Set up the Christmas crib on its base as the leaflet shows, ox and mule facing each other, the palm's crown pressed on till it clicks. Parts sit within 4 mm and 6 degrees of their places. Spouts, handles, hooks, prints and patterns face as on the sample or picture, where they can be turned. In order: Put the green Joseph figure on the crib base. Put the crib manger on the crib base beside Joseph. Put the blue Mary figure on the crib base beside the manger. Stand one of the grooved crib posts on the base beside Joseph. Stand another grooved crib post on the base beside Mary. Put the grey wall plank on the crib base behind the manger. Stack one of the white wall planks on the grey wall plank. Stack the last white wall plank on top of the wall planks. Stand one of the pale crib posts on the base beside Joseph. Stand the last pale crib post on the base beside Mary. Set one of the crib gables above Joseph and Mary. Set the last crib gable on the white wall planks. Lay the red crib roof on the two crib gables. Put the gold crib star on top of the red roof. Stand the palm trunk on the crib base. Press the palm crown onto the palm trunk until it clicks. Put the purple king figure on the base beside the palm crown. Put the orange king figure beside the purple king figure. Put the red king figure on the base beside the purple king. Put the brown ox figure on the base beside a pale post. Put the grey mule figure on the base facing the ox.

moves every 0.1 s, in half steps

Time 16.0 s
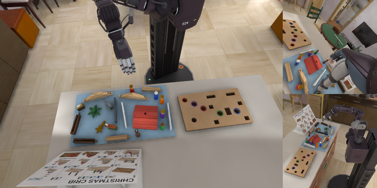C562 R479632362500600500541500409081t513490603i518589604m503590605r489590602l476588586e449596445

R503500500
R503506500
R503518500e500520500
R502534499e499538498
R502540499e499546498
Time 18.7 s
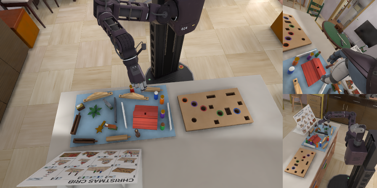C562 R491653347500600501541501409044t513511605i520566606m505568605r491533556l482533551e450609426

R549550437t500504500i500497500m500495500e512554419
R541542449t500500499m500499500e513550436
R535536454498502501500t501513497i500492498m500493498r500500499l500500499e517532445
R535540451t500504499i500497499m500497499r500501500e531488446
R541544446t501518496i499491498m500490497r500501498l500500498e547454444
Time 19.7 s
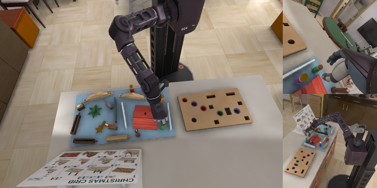C562 R514680316499600501540501408034t512516604i520562605m505563605r491534556l482533550e473610390

R525556470
R510544487
R502522499
hold
hold
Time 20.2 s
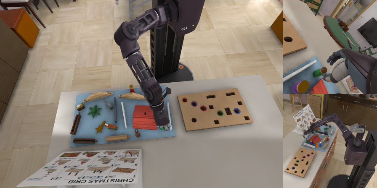C562 R517689312500600500540500408034t512516604i520563605m505563605r491534556l482533550e479614385

R501498502
R501504502
R501520502499502498500
R498534501
R500542500
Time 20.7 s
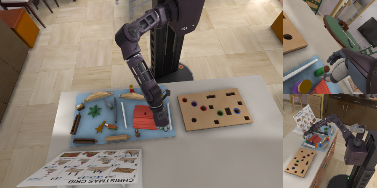C562 R517694312500600500539500408034t512516604i520563605m505563605r491534556l482533550e480615384

R501542502
R501534502
R501524502
hold
hold
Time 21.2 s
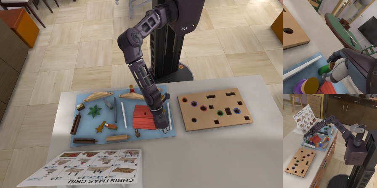C562 R517701312500600500539500408034t512516604i520563605m505563605r491534556l482533550e482619381

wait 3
R501498504
hold
hold
R503498503t500503500i500498500m500497500
Rt500505500i500495500m500495500
Rt500505500m500495500
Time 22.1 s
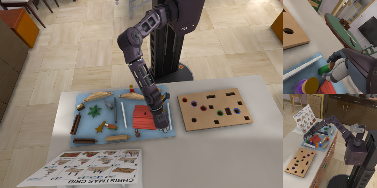C562 R517701312500600500539500408032t512517604i520562605m505561605r491534556l482533550e482618381

Rt500504500i500495500m500495500
Rt500504500i500495500m500495500
Rt500504500i500495500m500495500
Rt500504500i500495500m500495500
Rt500499500i500495500m500500499
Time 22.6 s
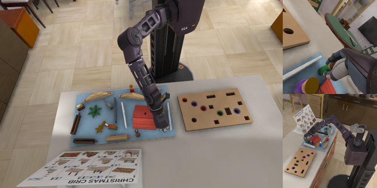C562 R517701312500600500539500408019t512523605i520554605m505555606r491534556l482533550e482618381

Rt500501500i500499500m500498499
Rt501510498i499497499m500495498r500500499l501500499
Rt502518495i499495498m500492497r500500497l501500498
Ri499494498
Ri499493498m499491497l501500498
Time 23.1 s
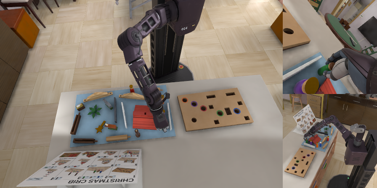C562 R517701312500600500539500408016t513524605i520552605m506553605r491534554l482533549e482618381

R501482502r500500498l501500498
R501456502r500500498
R503426503504500502500r500500498l500500498
R503404503508500504500
R504392502511500504500r500500498l500500498
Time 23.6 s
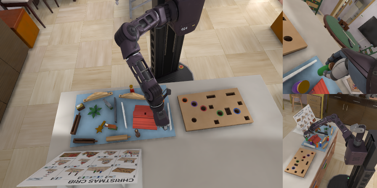C562 R517688312499600502539503408016t513524604i520552605m505553606r492534551l482533546e479614385

R503388500512500506500t501516495i498492497m500490496r500500498
R503388500515500506500t501518494i498491497r500500498l500501498
R503388500516500507500t501521493i498490497m500488495r500501498
R506390501516500507500
R508392501516500507500l500501499
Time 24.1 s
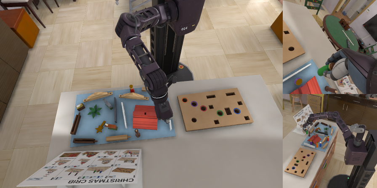C562 R517659312494599515538516409015t512524604i520551605m505553606r492534548l482534544e483604386

R524394504515498506500r500501499
R540400509515496506500
R564420515512494506500t502520493i499492497m500489495
R586442521508492504500r500501499
R601468524504492502500t502516495i499494498m500491496
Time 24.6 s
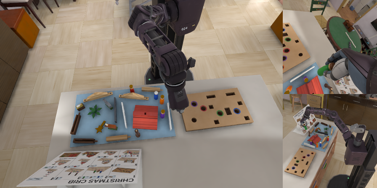C562 R527638314489596526540528413015t512524605i520551605m505553606r492535547l482535543e498596384

R605486526501492502500t501515495
R608496526501490502500e544502488
R609500527500490500500e533532471
R595502526500492500500t502517495m499490496e525546467
R553500514499496498500t502519494i498492497m499489495e512532480
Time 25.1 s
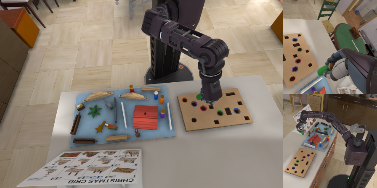C562 R556635322485595526548530417016t512524604i520551605m506553606r492536547l482535543e509599379

Rt502521493i498491497m499488495
Rt502520493
Rt501515495i499494498m500491496
R503498503
hold
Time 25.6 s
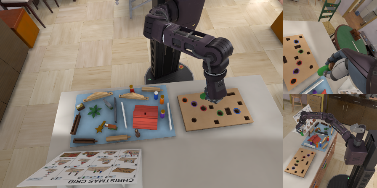C562 R558635322486596525548529417016t512524604i520551605m506553606r492536547l482535543e509600379

R504500505
hold
hold
R502492506
R502490506
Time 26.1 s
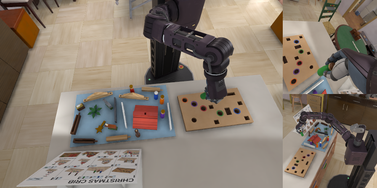C562 R559635322486596525548529417016t512524604i520551605m506553606r492536547l482535543e509600379

hold
hold
hold
R500498503
R494494502499500498500
R483486501496500498500
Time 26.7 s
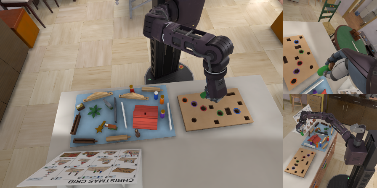C562 R558634322486596525549528417016t512524604i520551605m506553606r492536547l482535543e509600379

R469476499496500498500
R454470501495500497500e467484516
R444464501492500496500e458478524
R434460504491502495500t502515496e449478529
R425458506488502494500e440482533
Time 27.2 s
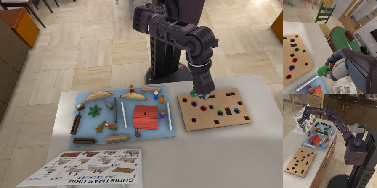C562 R546626322489598519549522416016t512524604i520551605m506553606r492536547l482535543e499596384

R416460511488502494500e432484540
R410464516487500493500e424488546
R409470522485500491500e421494551
R412478525484500493500e419504555
R414486531484498493500e418514558
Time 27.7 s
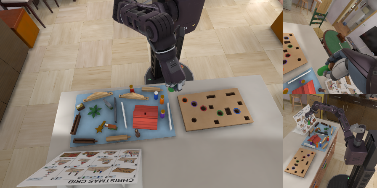C562 R521618325497600505550506413016t513524605i520551605m506553605r492536547l482535543e480594395

R421498533482496491500e418524558
R431510535481494489500e420536557
R445518537481490489500e426546555
R460526537483488488500e435556547
R476534534483484488500e442568539
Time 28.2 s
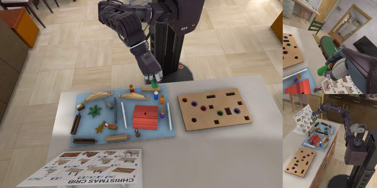C562 R506622333508599489556486418016t513524605i520551605m506553605r492536547l482535543e459604410

R494538533483480488500e451576529
R511536532484478490500t502518494m499490495e464580516
R525534531486476488500t502520494i498493498m499489495e475582504
R531526526488478489500t502522492i498492497m499488494e485578497
R531518519494482492500e496560488
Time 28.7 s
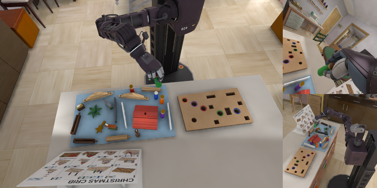C562 R510631341522595479568470434015t513524604i520551605m505553605r492536547l482535543e451624413

R527510514496488495500t502521493i498491497e497538493
R527508514496488495500e495506507
R532508518494484492500t501514496i499494498m500490496e493470523
R540510521492480491500t501516495e494476521
R539508520494482492500e498508501
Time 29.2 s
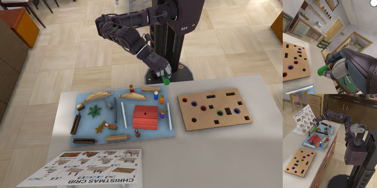C562 R519634345531593478575462445016t513524605i520551605m505553605r492536547l482535543e450625415

R534504514495486494500t501518494i499493497m499489495e502530486
R530504512496488495500t502520493i498492497m499488494e502518490
R528502513498488494500t501518494i498493498m499489495e500494503
R521500514499490496500t501515496i499495499m500490496e497474513
R519500511499494498500t501516495i499494498e498464514
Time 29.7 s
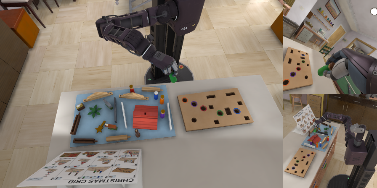C562 R525635348537591479578458454016t513524604i520552605m505553605r492536547l482535543e450626414

R522500508499494498500t501514496e501472507
R529500510497490497500e504512486
R531498513498488494500e504546476
R533498515498486494500t501516495m500490495e509560472
R531498516496488495500t501518494i499493498m500489495e510554471
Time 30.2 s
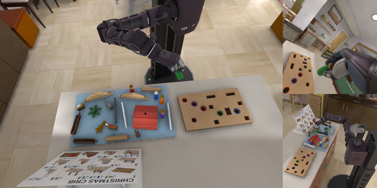C562 R532635352542589481580454463016t513524605i520551605m505553605r492536547l482535543e451630411

R530498515497490497500t501516495i499494498m500490495e510542477
R527496514497490497500t500515496i499495499
R522496511499492496500
R513500507e502508493
R508500504500498500500t501516495m499491496e500502497
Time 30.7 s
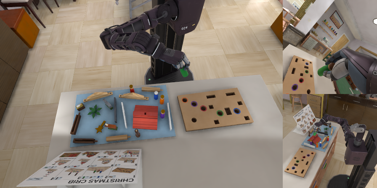C562 R537634355545587483581451468016t512523605i520551605m506553605r492536547l482535543e453637407

R504498502e500500497
Re500498500
hold
hold
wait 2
R504500499
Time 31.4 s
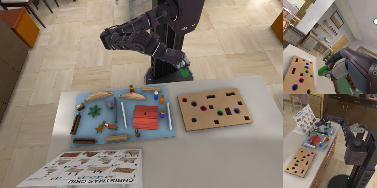C562 R537634355545587483582451468016t512524605i520551605m505553605r492536547l482535543e453637407

hold
hold
hold
R510486497501498502500
R524480491502498506500
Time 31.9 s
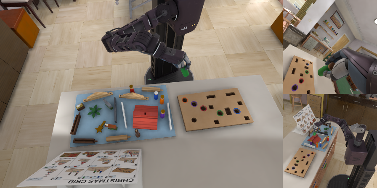C562 R538633354545588483582452469016t512524605i520551605m505553605r492536547l482535543e455640404

R551504480505496509500
R571538474506492513500
R579560470505490516500
R577566471505492516500t502517494i498493497m500489495e565524447
R576568473505492516500t502519494i498492497m499488495e556510458
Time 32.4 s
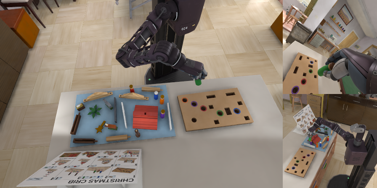C562 R553643348535593490589463472016t512524605i520551605m505553605r492536547l482535543e473650387

R576570473505492516500t502521493m499487494
R576568473505492516500e562510463
R576570473505492516500e565510466
R574570471504494515500e567510469
R574570471504494515500
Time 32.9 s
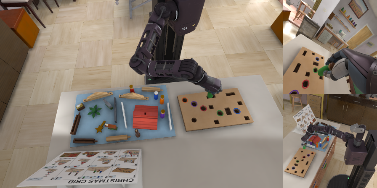C562 R574663340520598498595480478015t513524605i520551605m505553605r492536547l482535543e490652377

R574570474504492515500
R574570474504492515500
R571572474503494516500
R571574474503494516500
R562570478503494513500
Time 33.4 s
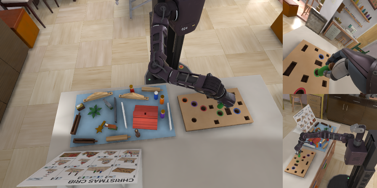C562 R593683333506600503599494484015t513524605i520551605m505553605r492536547l482535543e513656372

R549566484500496510500
R530558489499498506500
R513546497
R504524499500500500500t501518494i499493498m500489495
R501508502t500515495i499495498m500490495
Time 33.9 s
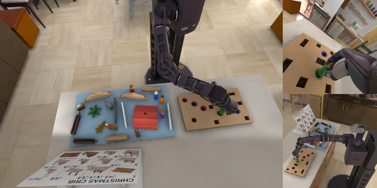C562 R598694331502600504599498486015t512524605i520551605m505553605r492536547l482535543e524659373

hold
hold
Rm500491496
hold
R500498503
R498498504
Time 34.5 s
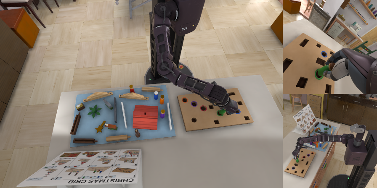C562 R598694331502600503599498486016t512524604i520551605m505553605r492536547l482535543e524659373

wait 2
R501498502
hold
R501500502
R501502502498500501500
R500506500
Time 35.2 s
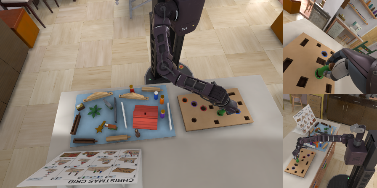C562 R598695331502600503599499486016t512524604i520551605m505553605r492536547l482535543e524659373

R500508500497500503500
R501508502
R501508502
R501510502
R500510503
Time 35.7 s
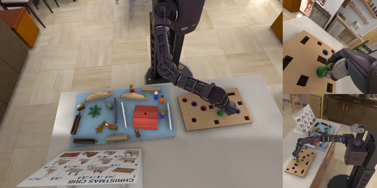C562 R598697331501600502599499486016t512524604i520551605m505553605r492536547l482535543e524660374

R500510503
R501510502
R503508503
R503506503
R500506503
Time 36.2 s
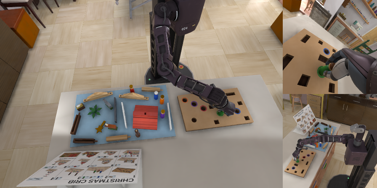C562 R598700331501600502599499486016t512524604i520551605m505553605r492536547l482535543e524662374

R500508503
R501506502
R501504502t501516495m500490495
Rt502518494i499494498m500489495
R501500502t502522493i499492498m500488495
hold
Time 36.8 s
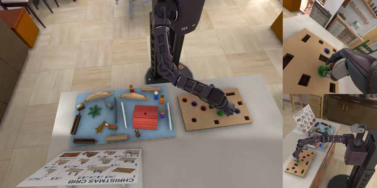C562 R598700331501600502599499486016t512524604i520551605m505553605r492536547l482535543e524662374

hold
Ri498492497m500487494
hold
hold
Rt501513496i499495498m499492496
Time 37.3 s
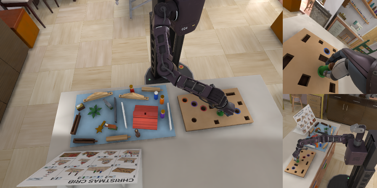C562 R598700331501600502599499486015t512524605i520551605m506553605r492536547l482535543e524662374

Rt500502500i500499500m499499500
Rt500498500i500502500m500502500
Rt500497500i500504500m500504500
Rt500493500i500510500m500508500r500499501l500500501
Rt500492499i500511500m500509500r500498503l501498502
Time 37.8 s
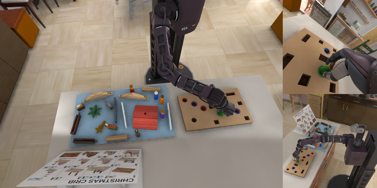C562 R598701331501600502599499486024t512520605i520555605m505557605r492536547l482535543e524662374

Rt500495500i500508500m500506500r500499505l500498504
Rt501499500i500503500r500499504l500499503
Rl500500502
Rr500500502l500500501
R501490502l500500501
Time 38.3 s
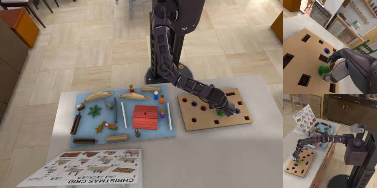C562 R598701331501600502599499486035t513516605i520563605m505563605r492534552l482533547e524662374

R501470502r500500502l500500501
R498448504500498500500l500500501
R490432510498494501500r500500502l501500503
R481430518496486501500e470462488
R468450531493476501500e451464490
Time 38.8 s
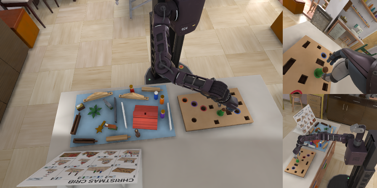C562 R596688332501600500600499491035t513516605i520563605m505563605r492534555l482533550e521656372

R459474538493470501500e442472495
R454490542493468501500e442484501
R454496542493466501500e443488505
R455498544493466501500e447492507
R456500541493466498500e449498510
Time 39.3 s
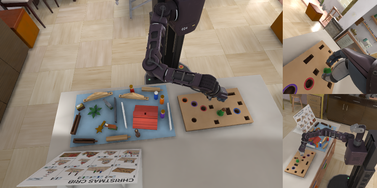C562 R583684343502600493598500522035t513516605i520563605m505563605r492534555l483533550e506651372

R456500541493468498500e449492510
R460500537493470498500e456490510
R467500532494476499500e468494508
R476500522497482500500e473496509
R489498512e490500503
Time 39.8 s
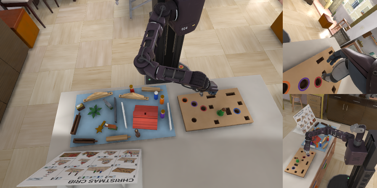C562 R574685350506599488591500542035t513516605i520563605m505563605r492534555l483533550e496650375

Re494498502
R503500503
hold
B500499500
B500495498
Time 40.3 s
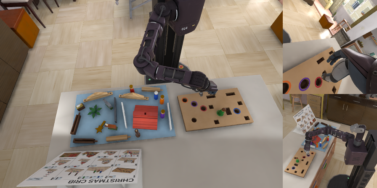C562 R574685350505599489591500542035t513516605i520563605m505563605r492534555l483533550e495650375

B500488495
B499480492
B499473489
B498467487
B498461484
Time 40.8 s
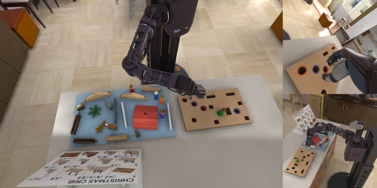C562 R557685345505599489592500539035t513516605i520563605m505563605r492534555l483533550e481650372

B498454482
B498449480
B497445479
B496441477
B496439476
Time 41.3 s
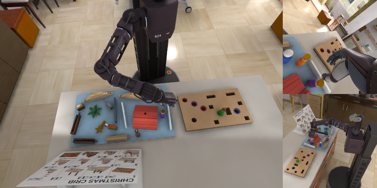C562 R519685335504599488595500532035t513516605i520563605m505563605r492534555l482533550e448650369

B496436474
B497435474
B497434473
B496434474
B496435474
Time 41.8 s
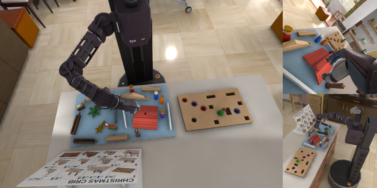C562 R472685327503599488598500522035t513516605i520563605m505563605r492534555l482533550e404650367

B496438476
B497441476
B497445478
B497449479
B497453481
